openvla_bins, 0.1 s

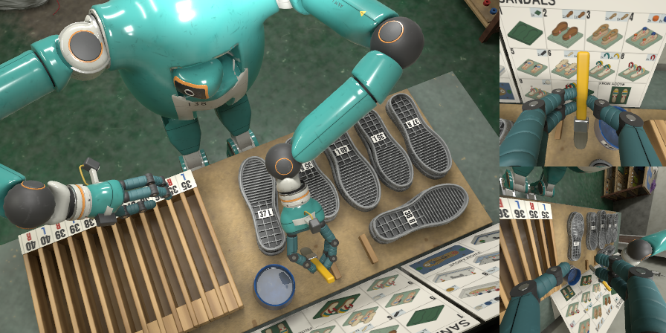R -182 60 855, 67 1 74, 63 -53 -56, 36, tips 0 -27 146, 12 26 147, -12 26 147. L 141 203 922, 32 91 26, -93 36 -12, 10, tips 0 13 145, 12 -15 146, -12 -14 146. Base. Camera 1118, -2 -38 -93

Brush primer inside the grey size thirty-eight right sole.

128 128 128 128 128 128 72 128 128 128 128 128 128 128 128 128 146 114 134 130 127 129 0 128 128 128 128 128 128 128 128 128 128 128 128
